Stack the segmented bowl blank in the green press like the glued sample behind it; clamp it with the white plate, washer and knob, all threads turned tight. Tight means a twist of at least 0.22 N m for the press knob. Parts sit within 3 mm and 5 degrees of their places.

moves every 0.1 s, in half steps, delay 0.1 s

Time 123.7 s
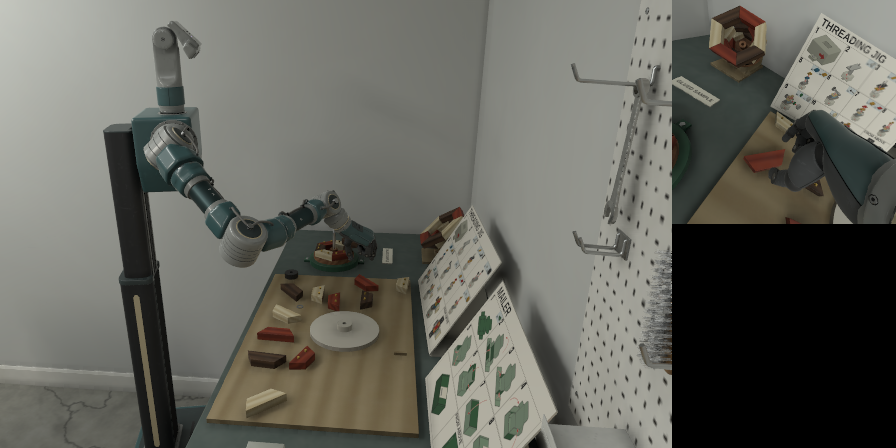C520 R521669628502597524600499498030t515516624i515577626m506543574r490541566l479540559e446622553

R511538404515510502500
R509542417513508502500
R508544434509506499500
R502540458506504499500
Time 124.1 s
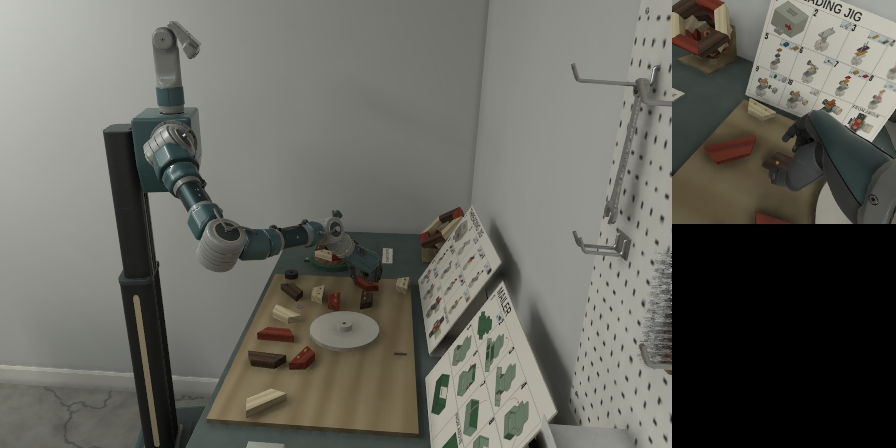C520 R524677608503594535600500491030t515516624i515577626m506543574r490541566l479540559e436619541

R500532481
R500518496502502499500
R498506501
hold
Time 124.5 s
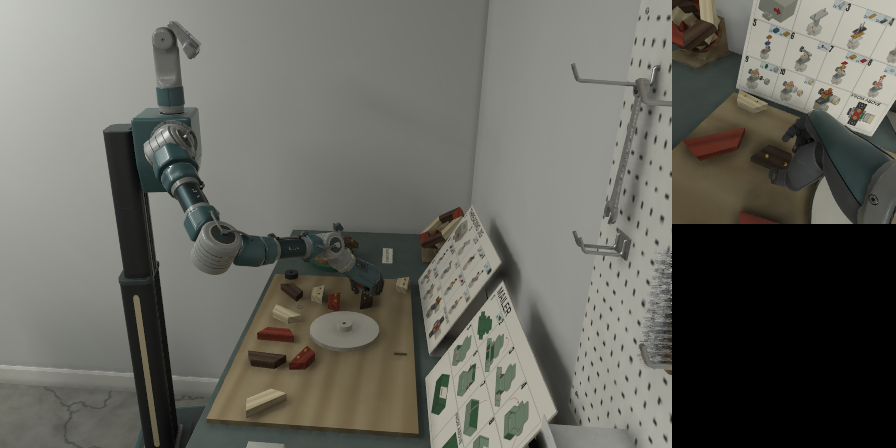C520 R524683604504593538599500489030t515516624i515577626m506543574r490541566l479540559e433620540

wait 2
R497498502
R497504502t500505500i500494500
R497516502
R497524502t500505500i500494500
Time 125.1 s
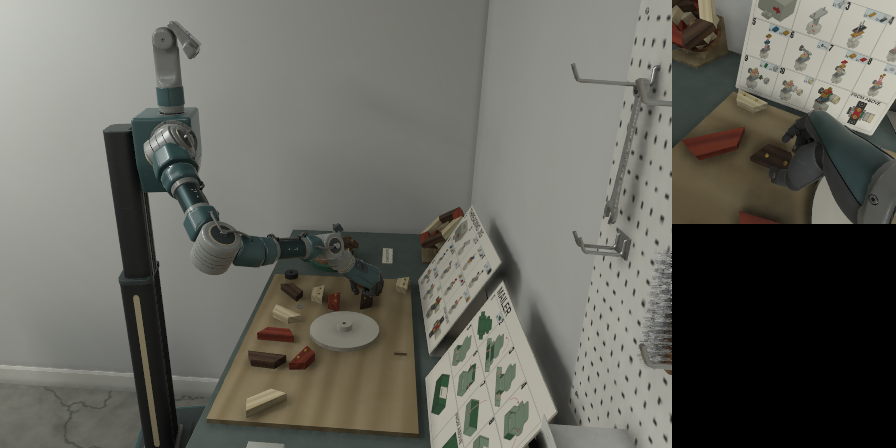C520 R524684604504593537599500489026t515518624i515574626m506543574r490541566l479540559e433621540

R497522502t500504500i500494500
R497516502t500504500i500494500
R497510502t500504500i500494500
R497504502t500502499i500496499
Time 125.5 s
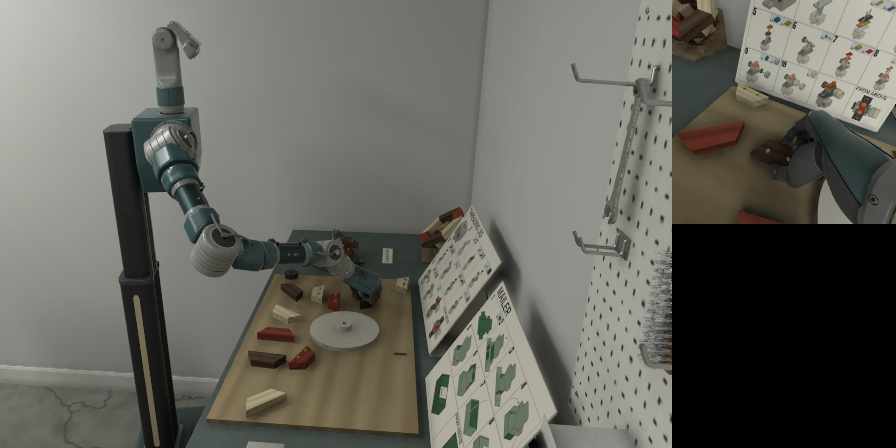C520 R524689604504593537599500489019t515522624i515569626m506543574r490541566l479540559e433623541

Rt500508498i501491497m500500499r500500499l500500499
Rt501514497i502486496m500500497r500500497l500500497
Rt501516497i502484496
Rm500500497r500500497l501501498
Rm500500497r500500497l501501498
